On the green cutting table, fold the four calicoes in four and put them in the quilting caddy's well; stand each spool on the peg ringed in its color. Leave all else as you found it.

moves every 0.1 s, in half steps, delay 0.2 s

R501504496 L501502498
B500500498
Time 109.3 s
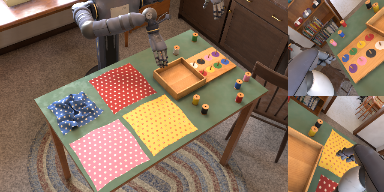C548 R532778561500600500547500412096t515488623i521606624m504606625r487607622l472604602e444757580 L606765647500600500452500588096t515512623i521394624m504394625r487393622l472396602e599767727

B500500493
L501504496 B500500486
B500500478
R499502496 L500502494 B500500471
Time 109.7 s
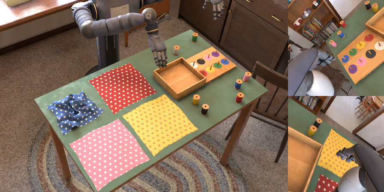C548 R530779561500600500546500411096t515488623i521606624m504606625r487607622l472604602e443757580 L606765645500600500454500589096t515512623i521394624m504394625r487393622l472396602e599768727

B500500464
L499502496 B500500458
R501502498 B501500450
B501500443
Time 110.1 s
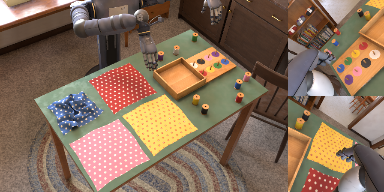C548 R520779556500600500539500408096t515488623i521606624m504606625r487607622l472604602e434757582 L601765634500600500460500592096t515512623i521394624m504394625r487393622l472396602e601767716

R498504493 L498502493 B501500439
B500499435
L499502497 B500499431
B499499427
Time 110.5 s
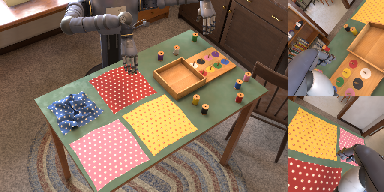C548 R493779547500600500522500402096t515488623i521606624m504606625r487607622l472604602e416757588 L587765609500600500478500597096t515512623i521394624m504394625r487393622l472396602e603767693

R501502498 B499499423
B499499420
B500499418
B500499416
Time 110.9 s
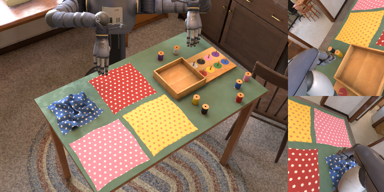C548 R464779545500600500503500400096t515488623i521606624m504606625r487607622l472604602e394757600 L569765588500600500497500600096t515512623i521394624m504394625r487393622l472396602e598767663

B500500414
L499502497 B500500413
B500500413
B499500414
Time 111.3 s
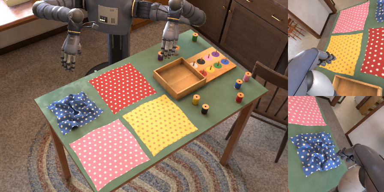C548 R421779550500600500475500403096t515488623i521606624m504606625r487607622l472604602e372757620 L534765562500600500524500597096t515512623i521394624m504394625r487393622l472396602e586767631

B499500416
B500500418
B501499421
B500500423
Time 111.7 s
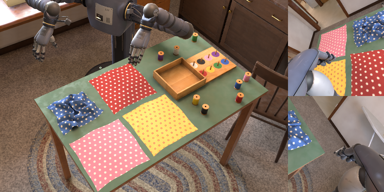C548 R386778566500600500452500413096t515488623i521606624m504606625r487607622l472604602e355757646 L498765549500600500548500588096t515512623i521394624m504394625r487393622l472396602e565767602

B500500426
B501500428
B500500433
B499500440
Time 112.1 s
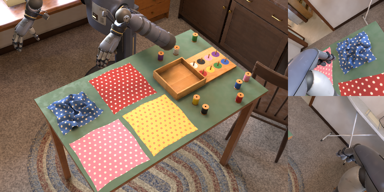C548 R360780581500600501435501424096t515488623i521606624m504606625r487607622l472604602e346757672 L466766543501600501564499576096t515512623i521394624m504394625r487393622l472396602e542768581

B499500446
R498508493 L498506493 B499499451
B499499457
B500499464
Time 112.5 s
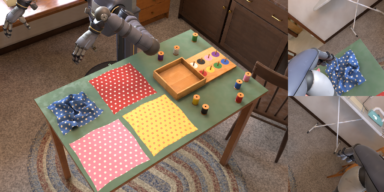C548 R340778605500600500421500438096t515488623i521606624m504606625r487607622l472604602e343756694 L437765546500600500578500562096t515512623i521394624m504394625r487393622l472396602e520768569

L504500501 B500499471
R501502498 B500499477
B500499484
R503502497 L503504499 B500499492
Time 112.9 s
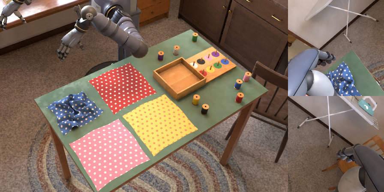C548 R332779617500600500416500446096t515488623i521606624m504606625r487607622l472604602e344756707 L423764550500600500584500554096t515512623i521394624m504394625r487393622l472396602e505768563

B502499498
B510499500
B521499501
B532500504
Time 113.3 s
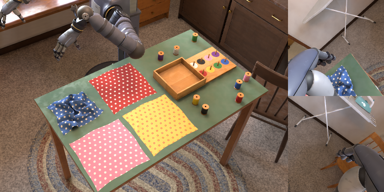C548 R330778621500600500414500449096t515488623i521606624m504606625r487607622l472604602e344756710 L418764551500600500586500551096t515512623i521394624m504394625r487393622l472396602e501768562

R491508495 L493506496 B542500507
B551500506
B558500505
B564501505
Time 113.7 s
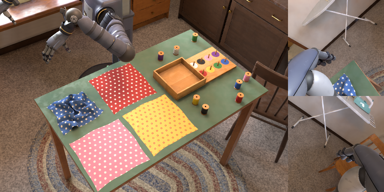C548 R316778614500600500414500449096t515488623i521606624m504606625r487607622l472604602e333756705 L404765543500600500586500551096t515512623i521394624m504394625r487393622l472396602e489768555

B567501504
B568501503
B567501502
B564501502
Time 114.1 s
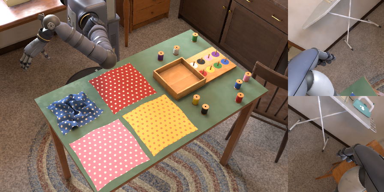C548 R296779601500600500414500449096t515488623i521606624m504606625r487607622l472604602e311756691 L384765531500600500586500551096t515512623i521394624m504394625r487393622l472396602e467768542

B559501501
B553501500
B544501499
B534501498
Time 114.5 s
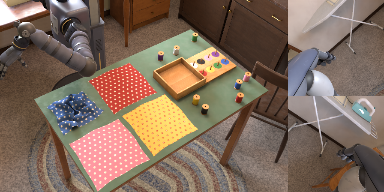C548 R272779587500600500414500449096t515488623i521606624m504606625r487607622l472604602e287756677 L361765517500600500586500552096t515512623i521394624m504394625r487393622l472396602e444768528

B524501498
B513501498
B503501500
B499501505
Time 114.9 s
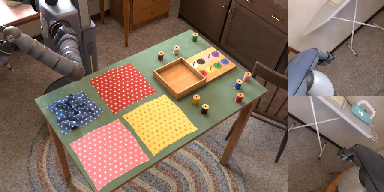C548 R258779578500600500414500449096t515488623i521606624m504606625r487607622l472604602e274756668 L347765508500600500586500552096t515512623i521394624m504394625r487393622l472396602e431768520

B499501512
B500501520
B500501527
R501502498 B500501533
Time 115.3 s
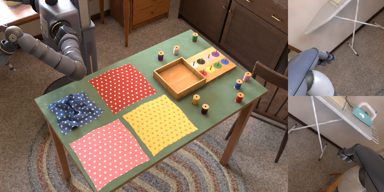C548 R261778576500600500415500447096t515488623i521606624m504606625r487607622l472604602e273756666 L351764508500600500584500554096t515512623i521394624m504394625r487393622l472396602e432768520

L504502499 B500501539
B500501545
R503502499 B500501551
B500501557
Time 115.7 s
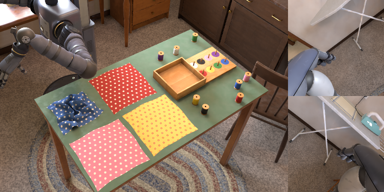C548 R269778562500600500421500438096t515488623i521606624m504606625r487607622l472604602e272756655 L366765504500600500578500562096t515512623i521394624m504394625r487393622l472396602e444768525

L502502501 B500501562
B500501566
B500501569
R500502500 B500501573
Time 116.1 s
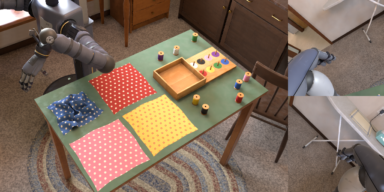C548 R287779542500600500433500426096t515488623i521606624m504606625r487607622l472604602e274756635 L393765502500600500567500575096t515512623i521394624m504394625r487393622l472396602e465768535

B499501577
R502502501 L502502501 B499501580
B499501583
R502502501 B500501585
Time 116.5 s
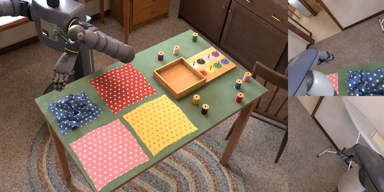C548 R314779522500600500451500413096t515488623i521606624m504606625r487607622l472604602e281756610 L426765505500600500549500587096t515512623i521394624m504394625r487393622l472396602e489768554

B499501586
L500502500 B499501586
B499502587
B500502588
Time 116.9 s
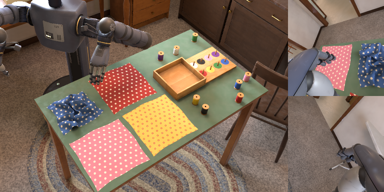C548 R349779507500600500474500403096t515488623i521606624m504606625r487607622l472604602e295756584 L462765519500600500526500597096t515512623i521394624m504394625r487393622l472396602e511769581

B500502586
B499502584
B499502582
B499502581
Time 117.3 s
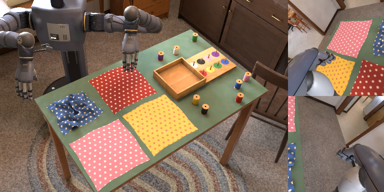C548 R384779501500600500497500400096t515488623i521606624m504606625r487607622l472604602e316756562 L490765538500600500503500600096t515512623i521394624m504394625r487393622l472396602e525769614

B499503578
B499503574
B499503570
B498503566
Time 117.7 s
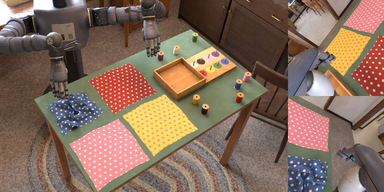C548 R420779504500600500521500402096t515488623i521606624m504606625r487607622l472604602e340756547 L515765565500600500479500598096t515512623i521394624m504394625r487393622l472396602e531769647

B498503561
B498503557
R498502499 B498503552
L499502497 B498503547
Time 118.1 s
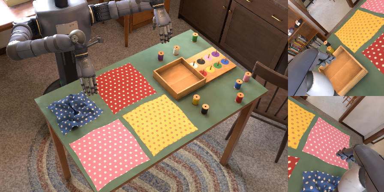C548 R452779514500600500541500409096t515488623i521606624m504606625r487607622l472604602e362756538 L531765594500600500458500591096t515512623i521394624m504394625r487393622l472396602e529769674

B498503541
B498503534
R498502499 B498503528
L499502497 B499503521
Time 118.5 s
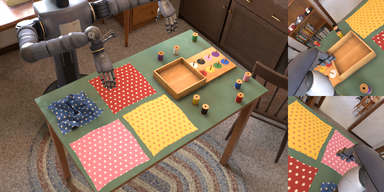C548 R470779523500600500553500415096t515488623i521606624m504606625r487607622l472604602e378756535 L538765613500600500447500585096t515512623i521394624m504394625r487393622l472396602e525768694

B499503515
R497502497 L499502496 B499503507
L499502497
hold
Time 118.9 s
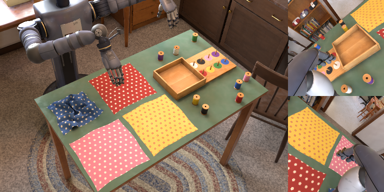C548 R477779528500600500558500418096t515488623i521606624m504606625r487607622l472604602e386756535 L540765621500600500442500581096t515512623i521394624m504394625r487393622l472396602e522768702

hold
hold
R496504505t500504501i500496501m500496500r500496500l500497502 L495504496t500496501i500504501m500504500r500504500l500503502 B500500500
R490506509t500512501i500488501m500488500r500488500l500491505 L486506491t500489501i500512501m500512500r500512500l500509505
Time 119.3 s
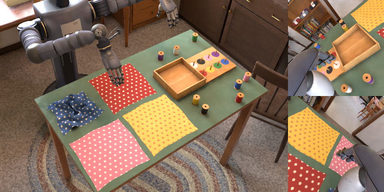C548 R477779528500600500558500418096t515488623i521606624m504606625r487607622l472604602e386756535 L540765621500600500442500581096t515512623i521394624m504394625r487393622l472396602e522768703

R487508514t500510501i500487501m500488500r500488500 L477510486i500513501m500512500r500512500
R483508518t500512500i500489500m500488500r500488500l501491504 L472512484t500487500i500511500m500512500r500512500l501509504
R480512523t500512500i500489500m500488500r500488500l501490503 L465516479t500488500i500511500m500512500r500512500l501510503
R476514528t500512500i500489500m500488500r500488500l501490502 L458518475t500487500i500511500m500512500r500512500l500510502
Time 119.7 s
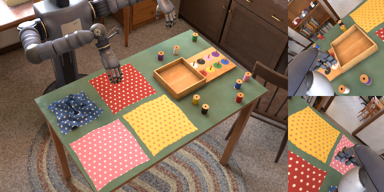C548 R475779530500600500558500418080t515499624i521593626m504595625r488595622l472596607e385756534 L536766619500600500442500581080t515501624i521407626m504405625r488405622l472404607e522768702

R470516532t500512500i500489500m500488500r500488500l500488501 L453522471t500487500i500511500m500512500r500512500l500512501
R467518533t500511500i500489500m500488500r500488500l500488500 L449524470t500488500i500511500m500512500r500512500l500512500
R467520533t500510500i500488500m500488500r500488500l500489500 L449528470t500490500i500512500m500512500r500512500l500511500
R469522534t500509500i500494500m500495500r500495500l500496500 L449530470t500492500i500506500m500505500r500505500l500504500
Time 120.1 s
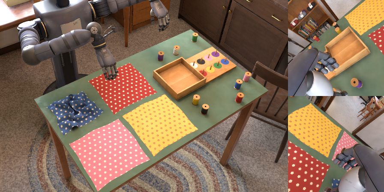C548 R469782536500600500558499418051t515513624i521579626m504580625r488580622l473582609e381757533 L527770614500600500442500581050t515486624i521421626m504420625r488420622l472418609e523767700

R471524535t500503500i500496500m500496500r500496500l500496500 L452530469t500498500i500504500m500504500r500504500l500504500
R471526535t500503500m500498500 L451532470t500497500e503486478
R470526532t500502499i500497499 L453536471t500496499i500504499m500503499e503486478
R470528532t501509498i500494499m500497499 L455538472t500498500i500501500m500501500
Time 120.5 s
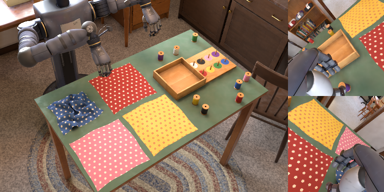C548 R463786542500600500558499418034t515522625i521571626m504572625r488571622l473574609e377759531 L518775608500600500442500581033t515477624i521429626m504429625r488428622l472426609e524766696

R473530531502498501500t500501500i500501500m500499500 L455542472
R475534530i500502501 L456544474
R476534528m500501500 L460546476
R476536528 L463548479
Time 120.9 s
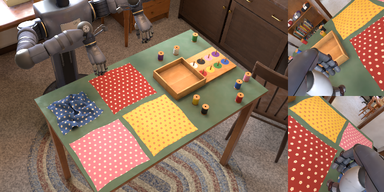C548 R456792550500600500558500419026t515527624i521568625m504568625r488570622l473572609e373761529 L507783601500600500442500581029t515475624i521431626m504431625r488430622l472428609e525764691

R476540526 L465552479
R480542523 L467556480
R483544519 L470558481500498500500e503500472
R485546518 L475558485e502502475
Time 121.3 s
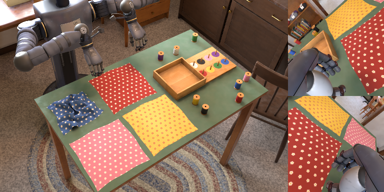C548 R451800556500600500559500419030t515525624i521569626m504569625r488570622l473572609e372763528 L499794596500600500442500581030t515475624i521431626m504431625r488430622l472428609e526765684

R486548516 L479562487e505510479
R489546513 L482564490e505514480
R492546510 L488560492
R494544506 L491556495
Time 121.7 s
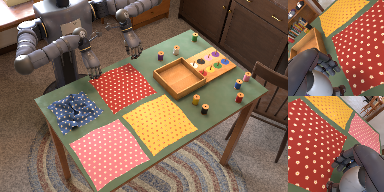C548 R448809559500600500559500419030t515525624i521569626m504569625r488570622l473572609e371768527 L494806593500600500441500581030t515475624i521431626m504431625r488430622l472428609e527766679

R497538503 L494548498
R499532502 L496540499
R499524502 L500530500
R499518502 L500522500
